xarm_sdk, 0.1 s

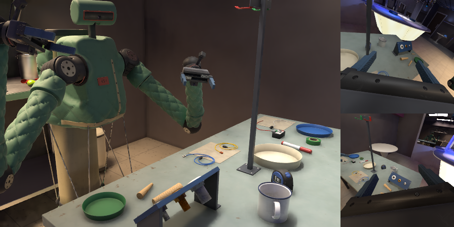R 530 -607 465, 93 33 -18, 37 -86 36, 110. L 698 -76 290, 55 -80 -24, -80 -59 14, 108. Camera 1184 -1162 501, -48 84 -27, 87 50 0
right.set_servo_cartesian([529.9, -606.8, 465.0, 116.4, -66.6, 84.8])
right.set_gripper_position(850)
left.set_servo_cartesian([698.3, -76.4, 290.1, 150.5, -73.8, -25.0])
left.set_gripper_position(838)

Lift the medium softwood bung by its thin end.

right.set_servo_cartesian([541.5, -602.0, 441.5, 122.8, -66.2, 82.4])
left.set_servo_cartesian([698.1, -125.5, 264.3, 160.5, -70.7, -38.5])
left.set_gripper_position(668)
